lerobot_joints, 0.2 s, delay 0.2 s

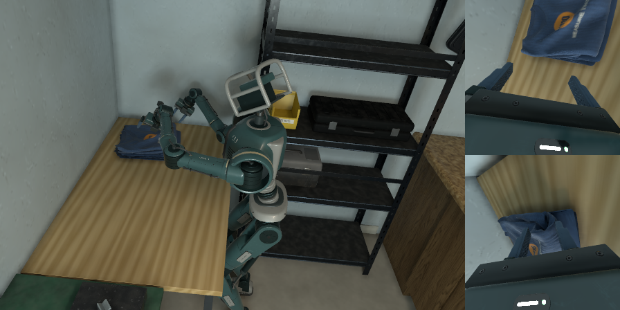R joints 26 34 35 83 32 -98 -123, 479 -585 921, 53 0 -85, -85 -1 -53, 49. L joints 89 -9 -80 66 64 -65 -11, 543 -212 1044, 45 -44 -78, -89 -13 -44, 110. Torso joints 391. Base. Camera 136 1404 2025, -1 -83 -55, -99 -5 9
{"right_j1.pos": 25.5, "right_j2.pos": 34.2, "right_j3.pos": 35.3, "right_j4.pos": 83.3, "right_j5.pos": 31.8, "right_j6.pos": -97.5, "right_j7.pos": -123.4, "right_grip.pos": 45, "left_j1.pos": 88.8, "left_j2.pos": -9.3, "left_j3.pos": -80.4, "left_j4.pos": 66.1, "left_j5.pos": 64.2, "left_j6.pos": -65.4, "left_j7.pos": -10.7, "left_grip.pos": 100, "t1.pos": 391.2, "forward.pos": 0.0, "left.pos": 0.0, "turn_left.pos": 0.0}

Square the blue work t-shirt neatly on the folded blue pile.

{"right_j1.pos": 26.2, "right_j2.pos": 34.9, "right_j3.pos": 35.6, "right_j4.pos": 79.3, "right_j5.pos": 34.0, "right_j6.pos": -98.2, "right_j7.pos": -125.5, "right_grip.pos": 45, "left_j1.pos": 88.8, "left_j2.pos": -9.3, "left_j3.pos": -80.4, "left_j4.pos": 66.1, "left_j5.pos": 64.2, "left_j6.pos": -65.4, "left_j7.pos": -10.7, "left_grip.pos": 100, "t1.pos": 391.2, "forward.pos": -0.1, "left.pos": 0.0, "turn_left.pos": 0.0}
